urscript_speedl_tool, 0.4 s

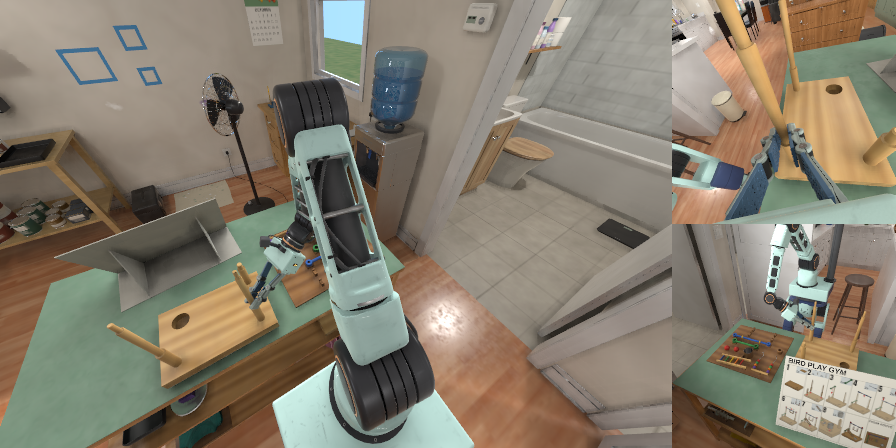R -232 602 301, -56 58 -59, -72 0 69, 15. Base. Camera 750, 0 70 71, 100 0 0

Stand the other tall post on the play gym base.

speedl(in_tool([0.000, 0.000, 0.000, 0.00, 0.00, 0.00]), a=5)
rq_move(193)
set_base([0.000, 0.000, 0.000])
